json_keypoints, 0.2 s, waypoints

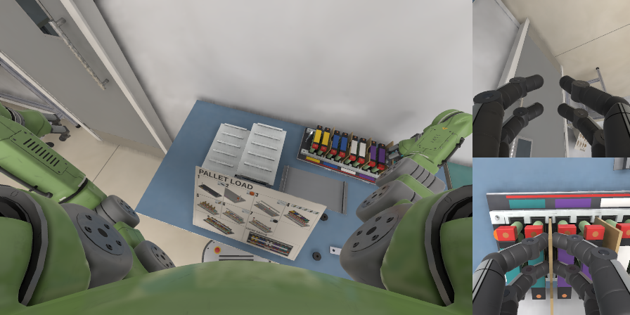R 453 -652 117, 1 0 -100, 36 93 0, 0, tips 18 -7 145, 18 6 146, -18 6 146, -18 -7 146. L 399 518 385, 38 32 -87, -65 76 0, 17, tips 18 16 146, 18 -17 147, -18 -17 146, -18 16 146. Base. Head 0 62. Camera 98 -2 825, 47 0 -88, 0 -100 0
{"right": {"points": [451.5, -652.3, 237.0, 449.0, -661.5, 117.0, 456.2, -642.9, 117.1], "thumb": [18.5, -7.1, 145.4], "index": [18.4, 6.1, 145.6], "middle": [-18.4, 5.8, 146.3], "ring": [-18.4, -7.3, 145.8]}, "left": {"points": [353.4, 479.2, 488.5, 387.1, 532.1, 384.5, 411.0, 503.9, 384.5], "thumb": [18.1, 16.3, 146.4], "index": [18.4, -16.5, 146.7], "middle": [-18.4, -16.6, 146.4], "ring": [-18.4, 16.0, 146.1]}, "base": [0.0, 0.0, 0.000], "head": [0.000, 1.082]}

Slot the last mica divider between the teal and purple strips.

{"right": {"points": [451.5, -652.3, 230.8, 449.1, -661.6, 110.7, 456.3, -642.9, 110.8], "thumb": [18.5, 20.3, 127.6], "index": [18.4, -31.8, 117.0], "middle": [-18.4, -34.0, 115.5], "ring": [-18.4, 31.9, 116.5]}, "left": {"points": [353.6, 479.6, 488.3, 387.3, 532.5, 384.3, 411.2, 504.3, 384.3], "thumb": [18.1, 15.8, 146.5], "index": [18.4, -16.6, 146.6], "middle": [-18.4, -16.7, 146.3], "ring": [-18.4, 16.0, 146.0]}, "base": [-0.1, -0.1, 0.000], "head": [0.003, 1.081]}
